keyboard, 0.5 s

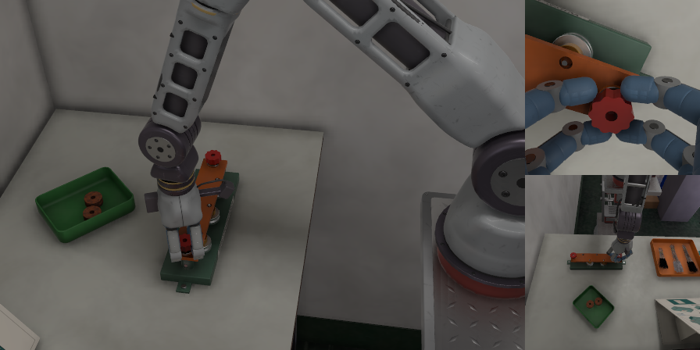R -148 906 823, 0 100 0, 22 0 -97, 16, tips 18 -18 131, 18 14 130, -18 9 131, -18 -8 131. Base. Camera 972, -1 67 74, 100 2 0

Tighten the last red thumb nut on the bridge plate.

> s1 e64 x16 thumb 0 9 -3 index 0 -12 -5 middle 0 -7 -6 ring 0 5 -5
